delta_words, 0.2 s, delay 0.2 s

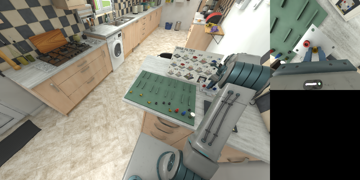R 581 516 471, 0 100 0, 94 -1 33, 21. Base. Camera 669, 0 76 65, 100 0 0

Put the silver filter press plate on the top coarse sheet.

R right 52 up 3 near 85 tipaway 0 close 14 B500500500
